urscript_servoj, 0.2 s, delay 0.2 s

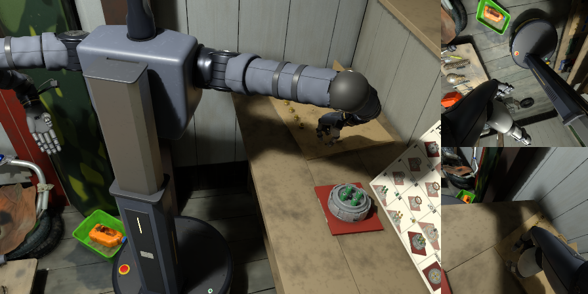R joints 60 117 -100 103 -34 49 77, 229 -532 907, 0 0 -100, 62 79 -1, 11, tips 15 29 124, 15 65 126, 6 44 74, -10 40 66, -21 39 59. L joints 75 122 -126 118 105 -81 37, 11 376 912, -63 -77 -9, -1 -11 99, 96, tips 15 12 123, 21 -106 124, 4 -106 125, -13 -107 122, -28 -104 102. Torso joints 732. Base. Camera -802 -437 1798, 70 19 -69, 25 -97 -1
servoj([1.0414, 2.0455, -1.7487, 1.7912, -0.5987, 0.8485, 1.3467]) # right
rq_move(227) # right
set_thumb([0.015, 0.029, 0.124]) # right
set_index([0.015, 0.065, 0.126]) # right
set_middle([0.006, 0.044, 0.074]) # right
set_ring([-0.010, 0.040, 0.066]) # right
set_little([-0.021, 0.039, 0.059]) # right
servoj([1.3153, 2.1351, -2.2031, 2.0631, 1.8409, -1.4199, 0.6459]) # left
rq_move(0) # left
set_thumb([0.015, 0.012, 0.123]) # left
set_index([0.021, -0.106, 0.124]) # left
set_middle([0.004, -0.106, 0.125]) # left
set_ring([-0.013, -0.107, 0.122]) # left
set_little([-0.028, -0.104, 0.102]) # left
set_torso([0.732])
set_base([0.000, 0.000, 0.0000])

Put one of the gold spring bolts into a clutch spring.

servoj([1.0056, 1.8341, -1.5896, 1.7339, -0.7247, 0.9691, 1.3699]) # right
rq_move(226) # right
set_middle([0.006, 0.043, 0.074]) # right
set_ring([-0.010, 0.040, 0.067]) # right
servoj([1.3147, 2.1359, -2.2022, 2.0634, 1.8412, -1.4209, 0.6457]) # left
set_base([0.000, 0.000, 0.0001])
